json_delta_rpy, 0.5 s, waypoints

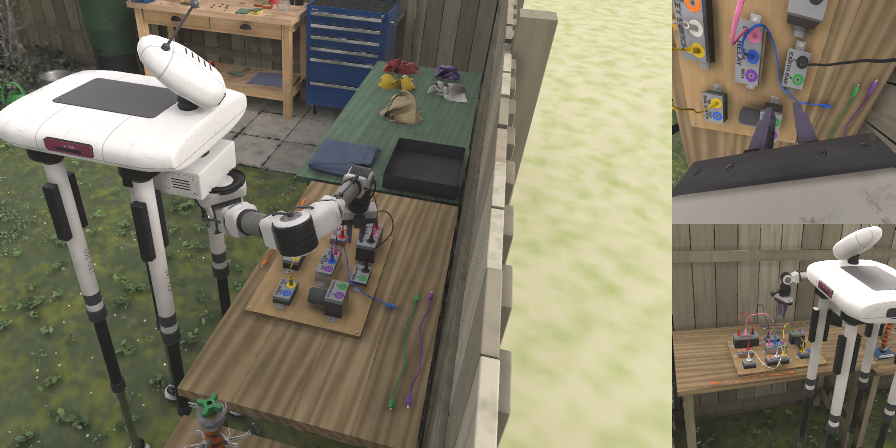R 580 183 1014, -3 8 -100, 90 43 1, 26. Base. Camera 868 -1113 1984, -21 79 -57, 96 29 4

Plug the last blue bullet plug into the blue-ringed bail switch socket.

{"arm": {"position": {"x": 116.8, "y": -31.8, "z": -41.3}, "rotation": {"roll": -16.0, "pitch": -7.3, "yaw": 29.9}}, "base": {"forward": 0.1, "left": -0.1, "turn_left": 0.0}}
